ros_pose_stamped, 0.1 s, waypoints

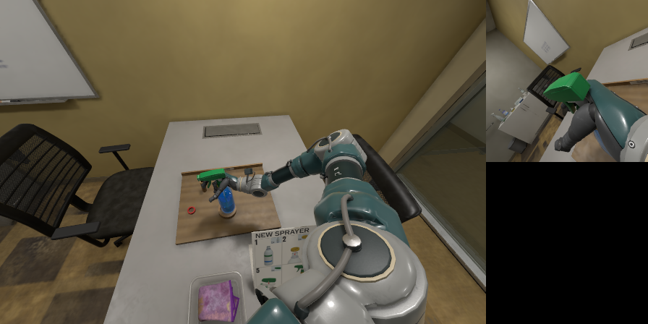R 526 -192 287, 22 96 -17, 98 -22 1, 56, tips 6 -13 120, 21 56 125, 4 59 125, -8 21 71, -21 28 94. Base. Head -39 47. Camera 115 -57 873, 53 -43 -73, -63 -78 0
pose: {position: {x: 0.5264, y: -0.1915, z: 0.2867}, orientation: {x: -0.596, y: -0.480, z: -0.505, w: 0.400}}
gripper: {position: 0.0562}
thumb: {thumb_x: 0.0061, thumb_y: -0.0134, thumb_z: 0.1202}
index: {index_x: 0.0211, index_y: 0.0563, index_z: 0.1248}
middle: {middle_x: 0.0036, middle_y: 0.0593, middle_z: 0.1250}
ring: {ring_x: -0.0082, ring_y: 0.0208, ring_z: 0.0714}
little: {little_x: -0.0208, little_y: 0.0277, little_z: 0.0937}
base: {forward: 0.0000, left: 0.0000, turn_left: 0.000}
head: {pan: -0.682, tilt: 0.818}

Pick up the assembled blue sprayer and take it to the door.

pose: {position: {x: 0.5318, y: -0.1272, z: 0.4052}, orientation: {x: -0.573, y: -0.505, z: -0.487, w: 0.425}}
gripper: {position: 0.0566}
thumb: {thumb_x: 0.0051, thumb_y: -0.0124, thumb_z: 0.1202}
index: {index_x: 0.0212, index_y: 0.0607, index_z: 0.1251}
middle: {middle_x: 0.0036, middle_y: 0.0592, middle_z: 0.1249}
ring: {ring_x: -0.0092, ring_y: 0.0209, ring_z: 0.0634}
little: {little_x: -0.0184, little_y: 0.0214, little_z: 0.0865}
base: {forward: -0.0004, left: -0.0001, turn_left: 0.000}
head: {pan: -0.669, tilt: 0.820}
